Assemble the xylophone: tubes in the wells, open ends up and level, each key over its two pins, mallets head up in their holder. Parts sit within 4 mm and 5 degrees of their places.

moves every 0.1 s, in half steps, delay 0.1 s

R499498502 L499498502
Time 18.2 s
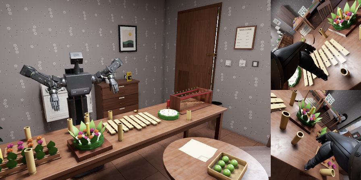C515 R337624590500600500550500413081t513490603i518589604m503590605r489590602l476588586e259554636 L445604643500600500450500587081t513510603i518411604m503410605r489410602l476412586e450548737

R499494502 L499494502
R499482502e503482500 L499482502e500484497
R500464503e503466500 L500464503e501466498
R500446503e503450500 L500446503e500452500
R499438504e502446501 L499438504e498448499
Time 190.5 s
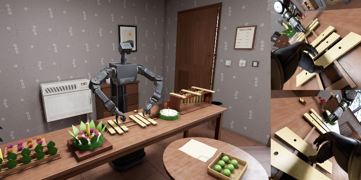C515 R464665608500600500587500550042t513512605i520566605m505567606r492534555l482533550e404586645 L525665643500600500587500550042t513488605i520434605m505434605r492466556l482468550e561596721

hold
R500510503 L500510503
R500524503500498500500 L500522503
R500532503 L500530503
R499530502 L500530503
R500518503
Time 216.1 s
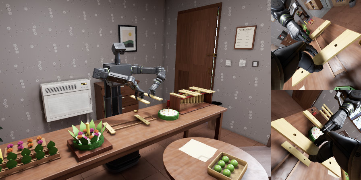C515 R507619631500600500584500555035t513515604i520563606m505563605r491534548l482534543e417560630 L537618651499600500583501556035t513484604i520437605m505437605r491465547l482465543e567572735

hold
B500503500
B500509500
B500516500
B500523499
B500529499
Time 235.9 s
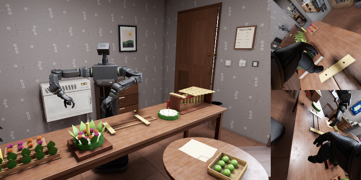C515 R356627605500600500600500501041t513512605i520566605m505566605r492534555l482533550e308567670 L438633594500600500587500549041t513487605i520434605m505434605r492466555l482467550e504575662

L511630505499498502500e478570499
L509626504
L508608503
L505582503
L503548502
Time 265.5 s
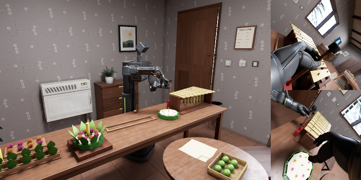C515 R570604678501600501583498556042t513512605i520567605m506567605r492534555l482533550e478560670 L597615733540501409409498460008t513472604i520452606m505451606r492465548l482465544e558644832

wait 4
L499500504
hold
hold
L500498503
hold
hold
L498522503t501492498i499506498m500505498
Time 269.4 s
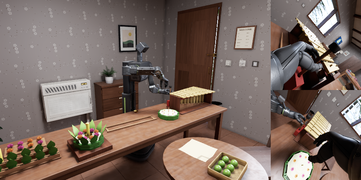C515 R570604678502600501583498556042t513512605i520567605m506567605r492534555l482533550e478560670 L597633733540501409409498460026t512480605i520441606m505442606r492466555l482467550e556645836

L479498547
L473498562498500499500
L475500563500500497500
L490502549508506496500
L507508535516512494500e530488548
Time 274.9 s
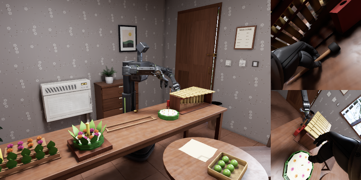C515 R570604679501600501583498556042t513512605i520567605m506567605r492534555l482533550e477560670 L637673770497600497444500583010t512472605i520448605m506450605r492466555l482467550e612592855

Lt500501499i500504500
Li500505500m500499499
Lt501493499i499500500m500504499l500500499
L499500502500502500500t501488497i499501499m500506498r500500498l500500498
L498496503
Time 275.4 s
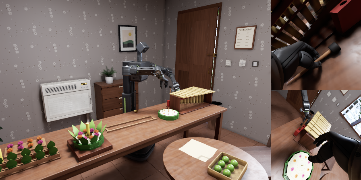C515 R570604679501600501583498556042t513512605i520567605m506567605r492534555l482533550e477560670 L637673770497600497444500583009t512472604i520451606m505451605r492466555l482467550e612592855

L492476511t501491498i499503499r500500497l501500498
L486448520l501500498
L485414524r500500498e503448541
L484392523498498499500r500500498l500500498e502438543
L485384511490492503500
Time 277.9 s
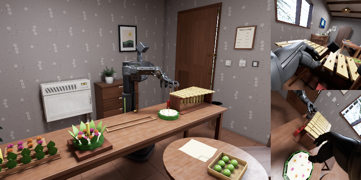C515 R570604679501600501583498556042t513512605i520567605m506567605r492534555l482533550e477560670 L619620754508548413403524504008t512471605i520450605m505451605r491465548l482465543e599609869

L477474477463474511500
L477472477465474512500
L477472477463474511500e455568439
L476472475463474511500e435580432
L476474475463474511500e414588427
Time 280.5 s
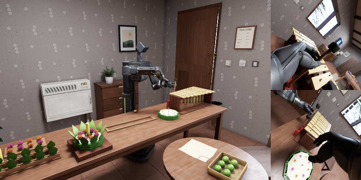C515 R570604678502600501583498556042t513512605i520567605m506567605r492534555l482533550e477560670 L613614744540501408409498460008t512471605i520450605m505451605r491465548l482465543e567641844

hold
hold
hold
L498504503
L498510503
L498510503
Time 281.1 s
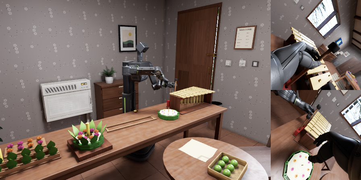C515 R570604678502600501583498556042t513512605i520567605m506567605r492534555l482533550e477560670 L613615743540501408409498460008t512471605i520450605m505451605r491465548l482465543e568641842

hold
hold
hold
L495524504501500498500
L492548501501500496500e489504512
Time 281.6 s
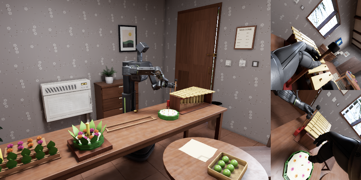C515 R570604678502600501583498556042t513512605i520567605m506567605r492534555l482533550e477560670 L613616743540501409409498460008t512471605i520450605m505451605r491465548l482465543e567641843

L489572502500500493500e483506517
L489576502500500493500e482506515
L490566503e483504510
L493546503500500497500t500494498m500504498e489502505
L496524502t500498500i500501500m500501500
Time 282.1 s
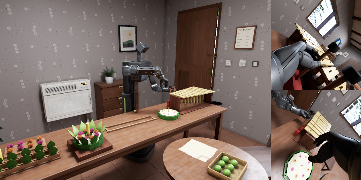C515 R570604678502600501583498556042t513512605i520567605m506567605r492534555l482533550e477560670 L611630743540500409409502460008t512471605i520450605m505451605r491465548l482465543e564643846

Lt500501500i500499500m500499500
Lt500501500i500498500m500499500
Lt500502500i500497500m500498500
Lm500498500
Li500499500
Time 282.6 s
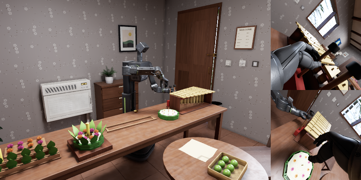C515 R570604678502600501583498556042t513512605i520567605m506567605r492534555l482533550e477560670 L611632743540499409409502460012t512474605i520448605m506449605r491465548l482465543e563643846

Lr500501502l500500501
Lr500502503l501502503
Lr500501506l500501504
hold
Ll500500502
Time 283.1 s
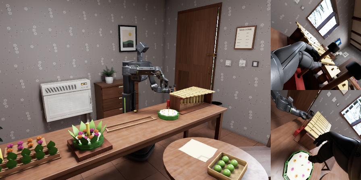C515 R570604678502600501583498556042t513512605i520567605m506567605r492534555l482533550e477560670 L611632743540499409409502460014t512474605i520447605m506448605r491466551l482467546e563643846

Lt501501500i500498500m500498500r500500502
Lt501506500i500494500m500493500l500500501
Lm500494500l500500501
Ll500500501
hold
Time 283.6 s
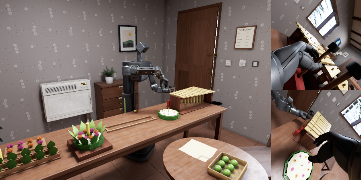C515 R570604678502600501583498556042t513512605i520567605m506567605r492534555l482533550e477560670 L611632743540499409409502460023t513478605i520443605m506443605r491466555l482467548e563643846

Ll501500501
L498500506
L489500526
L480500549
L475498563
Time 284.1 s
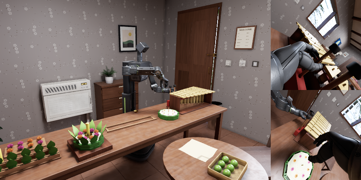C515 R570604678501600501583498556042t513512605i520567605m506567605r492534555l482533550e477560670 L610632745540500409409502460026t513480605i520441605m506442605r491466555l482467550e563643847

L475494563
L488472545
L502446526e515492518
L515412513e533492499
L521388512e542490488
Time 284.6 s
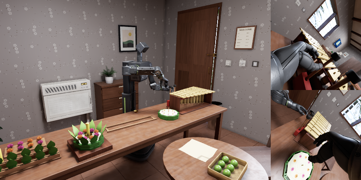C515 R569604679502600501583498556042t513512605i520567605m506567605r492534555l482533550e477560670 L607627755540500408409502460026t513480605i520441605m506442605r491466555l482467550e560641858

L522374513e548488480
L522374513e537492468
L519392511e522498462
L513418509e515500464
L507450507e511500478
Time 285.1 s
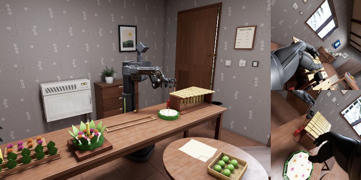C515 R570604678502600501583498556042t513512605i520567605m506567605r492534555l482533550e477560670 L612601757540500408408502460026t513480605i520441605m506442605r491466555l482467550e569639853

hold
hold
hold
hold
hold
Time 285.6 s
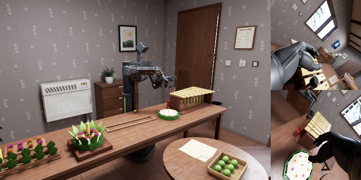C515 R570604678502600501583498556042t513512605i520567605m506567605r492534555l482533550e477560670 L613597757540499409409502460026t513480605i520441605m506442605r491466555l482467550e570639850

hold
hold
hold
hold
hold
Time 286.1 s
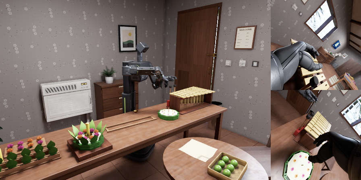C515 R570604678502600501583498556042t513512605i520567605m506567605r492534555l482533550e477560670 L613597757540499409409502460026t513480605i520441605m506442605r491466555l482467550e570639850

done
